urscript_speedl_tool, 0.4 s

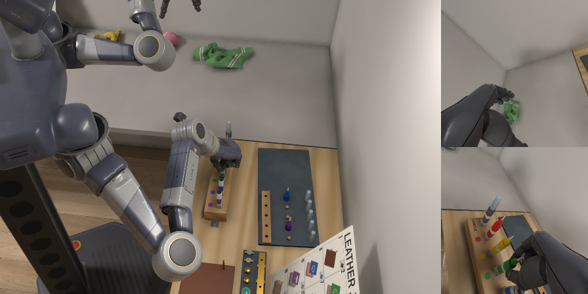R 10 930 818, 0 100 0, 84 0 54, 3, tips 15 34 125, 17 60 125, 7 45 70, -10 41 62, -22 41 56. L -125 660 1224, 0 100 0, -91 0 -40, 96, tips 15 12 123, 21 -106 124, 4 -106 125, -13 -107 122, -28 -104 102. Base. Camera 1041, 0 72 69, 100 0 0

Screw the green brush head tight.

speedl(in_tool([0.000, 0.000, 0.000, 0.00, 0.00, 0.00]), a=5) # right
rq_move(225) # right
set_thumb([-0.007, -0.045, 0.009]) # right
set_index([-0.007, 0.044, 0.010]) # right
set_middle([0.000, 0.000, 0.000]) # right
set_ring([0.000, 0.000, 0.000]) # right
set_little([0.000, 0.000, 0.000]) # right
speedl(in_tool([0.000, 0.000, 0.000, 0.00, 0.00, 0.00]), a=5) # left
rq_move(0) # left
set_thumb([0.000, 0.000, 0.000]) # left
set_index([0.000, 0.000, 0.000]) # left
set_middle([0.000, 0.000, 0.000]) # left
set_ring([0.000, 0.000, 0.000]) # left
set_little([0.000, 0.000, 0.000]) # left
set_base([0.000, 0.000, 0.000])
